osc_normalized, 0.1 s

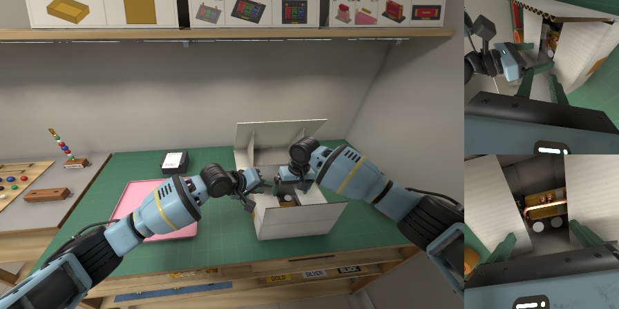R 549 -253 102, 4 0 -100, -3 100 0, 110. L 515 -137 175, 32 -76 -56, 5 61 -79, 32. Base. Camera 134 -5 627, 78 -5 -62, -6 -100 0

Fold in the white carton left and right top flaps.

[0.000, 0.000, 0.000, 0.000, 0.000, 0.000, -1.00, -0.052, 0.029, 0.036, 0.064, -0.084, -0.030, 0.43, 0.000, 0.000, 0.000]
